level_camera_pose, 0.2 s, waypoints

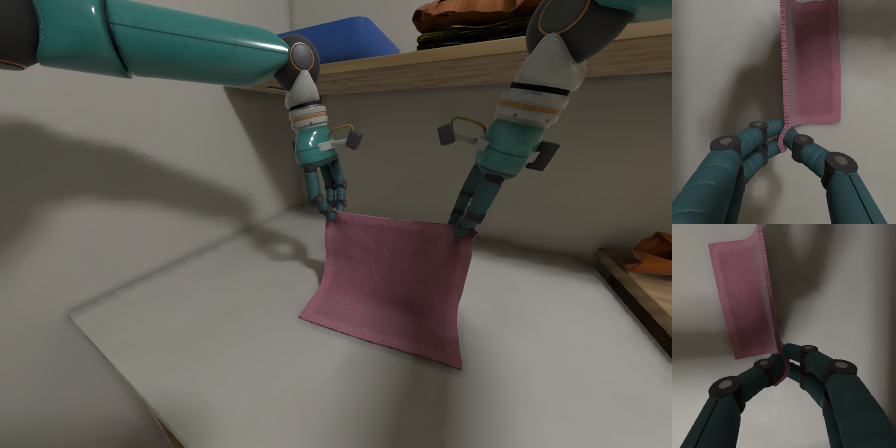R 192 140 309, -14 97 18, 48 -9 87, 0, tips 0 -7 147, 12 6 147, -12 6 148. L -9 150 394, 21 98 -2, -46 8 -88, 0, tips 0 6 147, 12 -7 148, -12 -7 148. Base. Head 26 24. Camera 1074, 0 41 91, 100 0 0
R548535327486597518548491587000t500500500i500500500m500500500 L498537349521598498454508412000t500500500i500500500m500500500 B500500500 E500500

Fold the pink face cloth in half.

R549539329487597518548490587000t500513494i500491496m500488495 L498541350521598498454509412000t500486493i500511496m500511495
